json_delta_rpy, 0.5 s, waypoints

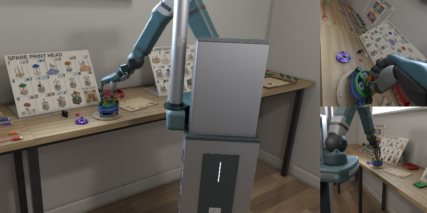R 233 483 93, 7 11 -99, 33 94 13, 16, tips 15 33 123, 24 62 125, 6 64 124. Base. Camera -1191 221 558, 94 1 -33, 2 -100 4

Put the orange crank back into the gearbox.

{"arm": {"position": {"x": -0.6, "y": -0.8, "z": -0.7}, "rotation": {"roll": 1.6, "pitch": 0.1, "yaw": -0.6}, "grip": 0.01, "thumb": {"thumb_x": -0.1, "thumb_y": 13.4, "thumb_z": -3.8}, "index": {"index_x": -0.3, "index_y": -1.6, "index_z": -0.4}, "middle": {"middle_x": -0.5, "middle_y": -10.0, "middle_z": -3.6}}, "base": {"forward": -0.1, "left": 0.0, "turn_left": 0.0}}
